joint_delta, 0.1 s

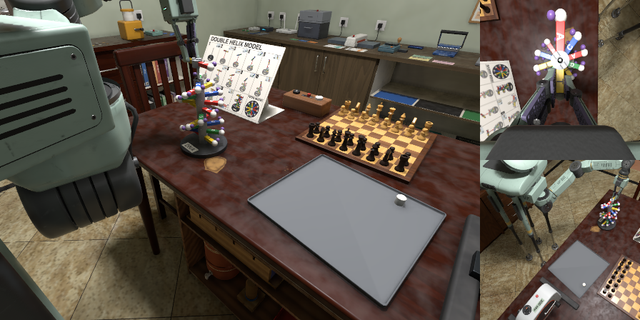R joints -65 114 83 64 56 110 -80, 718 239 290, -8 -24 -97, -95 31 0, 13. Torso joints 605. Base. Camera 107 -290 461, 72 42 -56, 51 -86 1

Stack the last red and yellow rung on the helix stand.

R498497501506501496499487 B500500500
